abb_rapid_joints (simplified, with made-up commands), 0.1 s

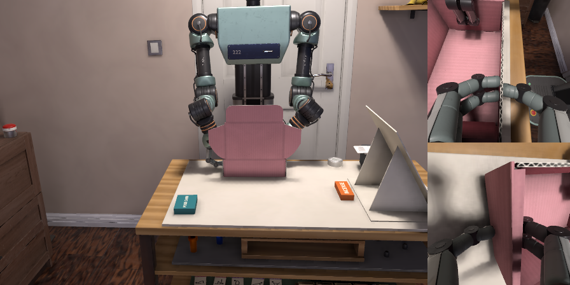R joints 17 -5 83 18 -97 -84, 512 -114 29, 2 38 -92, 3 92 38, 10, tips 0 -14 128, 12 13 129, -12 13 129. L joints 5 -5 94 39 -96 5, 445 44 53, 0 -70 -72, -100 1 -1, 0, tips 0 10 128, 12 -5 129, -12 -5 129. Torso joints 772. Base. Camera 1925 -33 592, -94 -8 -32, -8 100 -3
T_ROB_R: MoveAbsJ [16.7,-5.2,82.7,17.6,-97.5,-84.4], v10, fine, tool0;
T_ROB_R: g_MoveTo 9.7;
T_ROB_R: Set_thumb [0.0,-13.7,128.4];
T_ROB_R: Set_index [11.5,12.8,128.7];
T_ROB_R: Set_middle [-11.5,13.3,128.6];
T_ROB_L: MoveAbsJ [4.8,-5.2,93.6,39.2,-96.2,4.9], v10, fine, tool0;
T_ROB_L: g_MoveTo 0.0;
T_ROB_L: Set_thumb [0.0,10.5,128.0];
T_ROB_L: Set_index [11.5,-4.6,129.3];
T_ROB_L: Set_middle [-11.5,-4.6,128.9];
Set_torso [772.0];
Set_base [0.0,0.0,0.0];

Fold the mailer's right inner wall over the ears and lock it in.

T_ROB_R: MoveAbsJ [17.1,-9.1,82.4,6.8,-98.3,-84.2], v500, fine, tool0;
T_ROB_R: g_MoveTo 0.0;
T_ROB_R: Set_thumb [0.0,-2.7,121.5];
T_ROB_R: Set_index [11.5,3.4,123.3];
T_ROB_R: Set_middle [-11.5,4.1,123.0];
T_ROB_L: MoveAbsJ [4.8,-5.2,92.9,39.1,-96.0,4.8], v40, fine, tool0;
T_ROB_L: Set_thumb [0.0,-2.1,119.9];
T_ROB_L: Set_index [11.5,5.7,123.0];
T_ROB_L: Set_middle [-11.5,4.7,123.5];
